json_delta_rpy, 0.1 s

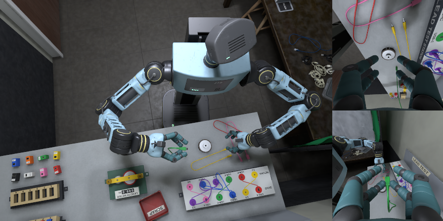R 407 -131 470, 8 92 -40, 100 -9 0, 24, tips 19 -20 131, 19 20 131, -19 12 131, -19 -12 131. L 360 150 167, 0 -37 -93, 100 0 0, 38, tips 19 27 131, 19 -27 131, -19 -28 131, -19 27 131. Base. Camera 453 -190 1209, -25 0 -97, 0 100 0

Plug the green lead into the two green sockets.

{"right": {"position": {"x": 0.1, "y": 8.6, "z": 17.9}, "rotation": {"roll": -0.6, "pitch": 0.0, "yaw": 1.1}, "grip": 0.22}, "left": {"grip": 0.35}}
